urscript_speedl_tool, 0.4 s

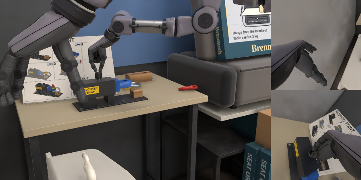R -162 266 1205, -1 100 0, -94 -1 33, 0, tips 15 37 125, 21 55 125, 5 44 74, -11 40 66, -27 38 59. L -149 143 456, 0 100 0, 100 0 -9, 96, tips 15 12 123, 26 -105 124, 5 -106 125, -16 -106 122, -40 -102 103. Base. Camera 421, -1 29 96, 100 2 0

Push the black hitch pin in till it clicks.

speedl(in_tool([-0.002, 0.000, 0.024, 0.00, 0.00, 0.00]), a=5) # right
rq_move(255) # right
set_thumb([0.000, 0.000, 0.000]) # right
set_index([0.000, 0.000, 0.000]) # right
set_middle([0.000, 0.000, 0.000]) # right
set_ring([0.000, 0.000, 0.000]) # right
set_little([0.000, 0.000, 0.000]) # right
speedl(in_tool([0.000, 0.000, 0.000, 0.00, 0.00, 0.00]), a=5) # left
rq_move(0) # left
set_thumb([0.000, 0.000, 0.000]) # left
set_index([0.000, 0.000, 0.000]) # left
set_middle([0.000, 0.000, 0.000]) # left
set_ring([0.000, 0.000, 0.000]) # left
set_little([0.000, 0.000, 0.000]) # left
set_base([0.000, 0.000, 0.000])
